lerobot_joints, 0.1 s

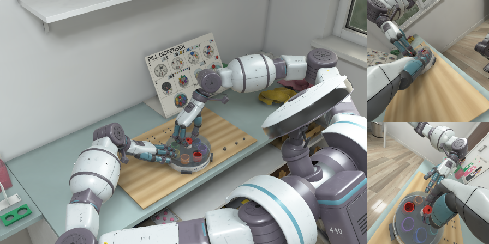R joints 134 46 -98 109 112 -54 -30, 674 -47 106, 0 -1 -100, 7 100 -1, 23, tips 21 36 153, 33 78 154, 9 80 154. L joints 106 54 -68 105 110 -71 -51, 683 155 52, 1 -5 -100, 10 99 -5, 35, tips 72 -128 92, 37 -177 119, 6 -189 126. Torso joints 280. Base. Camera -297 808 1147, 61 -52 -59, -65 -76 0
{"right_j1.pos": 134.4, "right_j2.pos": 46.5, "right_j3.pos": -97.8, "right_j4.pos": 109.1, "right_j5.pos": 112.1, "right_j6.pos": -53.8, "right_j7.pos": -29.7, "right_grip.pos": 19, "right_thumb_x.pos": 20.9, "right_thumb_y.pos": 35.7, "right_thumb_z.pos": 152.9, "right_index_x.pos": 33.3, "right_index_y.pos": 77.7, "right_index_z.pos": 153.8, "right_middle_x.pos": 9.3, "right_middle_y.pos": 79.6, "right_middle_z.pos": 154.3, "left_j1.pos": 105.8, "left_j2.pos": 54.1, "left_j3.pos": -68.1, "left_j4.pos": 104.6, "left_j5.pos": 109.7, "left_j6.pos": -70.7, "left_j7.pos": -51.4, "left_grip.pos": 29, "left_thumb_x.pos": 72.0, "left_thumb_y.pos": -128.0, "left_thumb_z.pos": 91.6, "left_index_x.pos": 37.4, "left_index_y.pos": -177.5, "left_index_z.pos": 119.3, "left_middle_x.pos": 5.8, "left_middle_y.pos": -189.1, "left_middle_z.pos": 125.7, "t1.pos": 279.6, "forward.pos": 0.0, "left.pos": 0.0, "turn_left.pos": 0.0}

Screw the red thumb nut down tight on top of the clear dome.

{"right_j1.pos": 138.7, "right_j2.pos": 48.4, "right_j3.pos": -102.5, "right_j4.pos": 115.2, "right_j5.pos": 97.9, "right_j6.pos": -46.8, "right_j7.pos": -2.6, "right_grip.pos": 7, "right_thumb_x.pos": 22.2, "right_thumb_y.pos": 46.2, "right_thumb_z.pos": 150.4, "right_index_x.pos": 32.7, "right_index_y.pos": 74.7, "right_index_z.pos": 152.9, "right_middle_x.pos": 8.9, "right_middle_y.pos": 74.7, "right_middle_z.pos": 152.5, "left_j1.pos": 106.9, "left_j2.pos": 53.4, "left_j3.pos": -69.4, "left_j4.pos": 104.6, "left_j5.pos": 107.4, "left_j6.pos": -72.4, "left_j7.pos": -49.7, "left_grip.pos": 17, "left_thumb_x.pos": 72.0, "left_thumb_y.pos": -128.0, "left_thumb_z.pos": 91.6, "left_index_x.pos": 38.0, "left_index_y.pos": -176.9, "left_index_z.pos": 119.6, "left_middle_x.pos": 6.8, "left_middle_y.pos": -175.5, "left_middle_z.pos": 138.4, "t1.pos": 278.3, "forward.pos": 0.1, "left.pos": 0.0, "turn_left.pos": 0.0}
